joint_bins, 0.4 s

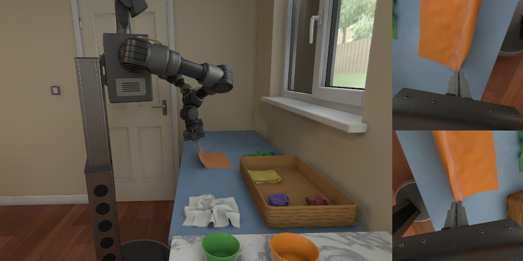R joints 77 -3 -120 106 -68 -33 129, 387 -25 904, 22 2 -97, 92 -34 20, 2. L joints 80 34 -121 105 -44 -21 43, 473 210 904, 15 -17 -97, -92 34 -20, 2. Torso joints 895. Base. Camera -49 -1200 1299, 33 92 -22, 94 -35 -2

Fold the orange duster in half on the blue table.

128 130 129 126 130 131 123 0 128 125 128 126 126 129 130 0 128 128 128 128
